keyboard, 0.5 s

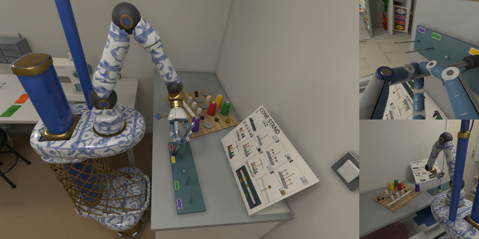R 55 576 513, 15 62 -77, 26 72 64, 4, tips 0 -6 145, 6 3 145, -16 9 146. Base. Camera 1603, 6 66 75, 100 -9 0

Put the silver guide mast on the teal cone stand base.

> d25 f1 s34 k15 e2 l9 z2
